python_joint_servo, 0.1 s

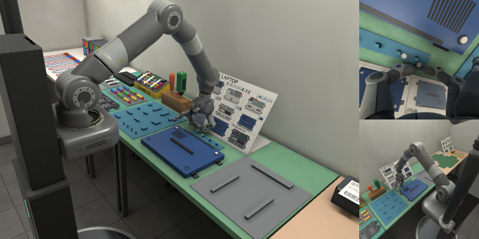R joints 4 51 8 91 -14 46 -121, 651 43 19, -3 8 -100, -37 93 9, 15, tips 0 -21 158, 30 125 156, 0 17 160, -30 122 159. Torso joints 784. Base. Camera -224 -868 737, 56 68 -47, 79 -61 5
arm.servo_j([0.061, 0.894, 0.132, 1.584, -0.240, 0.811, -2.117])
arm.gripper.move(0.015)
arm.move_thumb(0.000, -0.021, 0.158)
arm.move_index(0.030, 0.125, 0.156)
arm.move_middle(0.000, 0.017, 0.160)
arm.move_ring(-0.030, 0.122, 0.159)
torso.move(0.784)
base.move(0.000, 0.000, 0.000)

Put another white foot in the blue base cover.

arm.servo_j([0.051, 0.916, 0.125, 1.583, -0.241, 0.784, -2.097])
arm.move_index(0.030, 0.126, 0.157)
arm.move_middle(0.000, 0.018, 0.161)
arm.move_ring(-0.030, 0.126, 0.156)
